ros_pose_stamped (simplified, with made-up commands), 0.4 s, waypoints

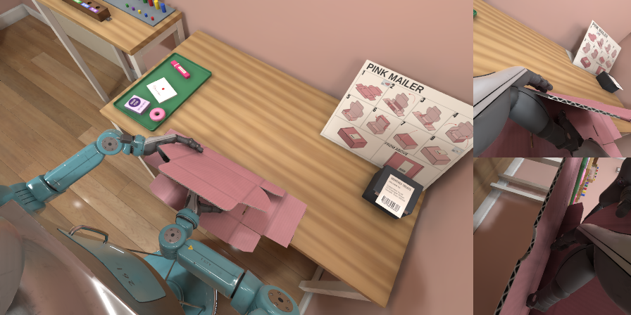R 424 -21 815, 76 -43 -49, 52 86 5, 94, tips 16 -8 122, 21 96 126, 4 107 125. L 436 99 885, -3 -95 -30, -97 -4 22, 96, tips 15 9 124, 21 -102 125, 5 -107 125. Base. Camera 240 -197 1553, 38 24 -89, 57 -82 2
right_pose: {position: {x: 0.4238, y: -0.0209, z: 0.8153}, orientation: {x: 0.242, y: 0.828, z: -0.116, w: 0.493}}
right_gripper: {position: 0.0943}
right_thumb: {thumb_x: 0.0159, thumb_y: -0.0081, thumb_z: 0.1222}
right_index: {index_x: 0.0207, index_y: 0.0959, index_z: 0.1262}
right_middle: {middle_x: 0.0040, middle_y: 0.1066, middle_z: 0.1252}
left_pose: {position: {x: 0.4356, y: 0.0987, z: 0.8847}, orientation: {x: 0.624, y: -0.511, z: 0.359, w: 0.470}}
left_gripper: {position: 0.0960}
left_thumb: {thumb_x: 0.0153, thumb_y: 0.0088, thumb_z: 0.1238}
left_index: {index_x: 0.0208, index_y: -0.1018, index_z: 0.1250}
left_middle: {middle_x: 0.0053, middle_y: -0.1068, middle_z: 0.1248}
base: {forward: 0.0000, left: 0.0000, turn_left: 0.000}

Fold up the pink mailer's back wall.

right_pose: {position: {x: 0.4239, y: -0.0226, z: 0.8112}, orientation: {x: 0.240, y: 0.831, z: -0.122, w: 0.487}}
right_gripper: {position: 0.0935}
right_thumb: {thumb_x: 0.0189, thumb_y: -0.0080, thumb_z: 0.1222}
right_index: {index_x: 0.0247, index_y: 0.0939, index_z: 0.1271}
right_middle: {middle_x: 0.0040, middle_y: 0.1063, middle_z: 0.1253}
left_pose: {position: {x: 0.5141, y: 0.1010, z: 0.9047}, orientation: {x: 0.643, y: -0.475, z: 0.375, w: 0.470}}
left_gripper: {position: 0.0562}
left_thumb: {thumb_x: 0.0159, thumb_y: -0.0226, thumb_z: 0.1267}
left_index: {index_x: 0.0207, index_y: -0.0816, index_z: 0.1283}
left_middle: {middle_x: 0.0042, middle_y: -0.0948, middle_z: 0.1264}
base: {forward: 0.0000, left: 0.0001, turn_left: 0.000}
